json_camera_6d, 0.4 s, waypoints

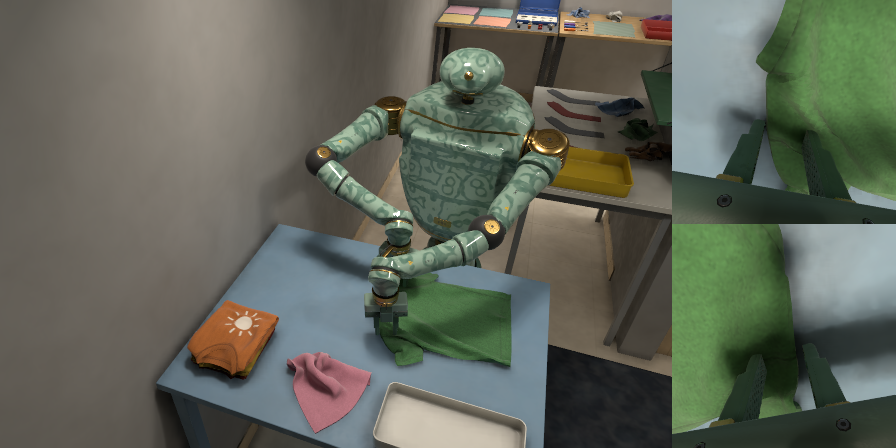R 190 170 1503, 7 81 59, -86 -25 44, 37. L 137 289 1351, 7 80 59, 100 -4 -6, 37. Base. Camera 1072, -2 -80 -60
{"right": {"position": [0.190, 0.170, 1.503], "rotation": [-0.507, 0.533, -0.678, -0.860, -0.253, 0.444], "gripper": 0.037}, "left": {"position": [0.137, 0.289, 1.351], "rotation": [0.027, -0.594, 0.804, 0.997, -0.040, -0.063], "gripper": 0.037}, "base": [0.000, 0.000, 0.000]}

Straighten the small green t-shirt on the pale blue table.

{"right": {"position": [0.190, 0.182, 1.512], "rotation": [-0.513, 0.528, -0.677, -0.856, -0.254, 0.451], "gripper": 0.037}, "left": {"position": [0.137, 0.301, 1.359], "rotation": [0.008, -0.589, 0.808, 0.997, -0.057, -0.051], "gripper": 0.037}, "base": [0.000, 0.000, 0.000]}
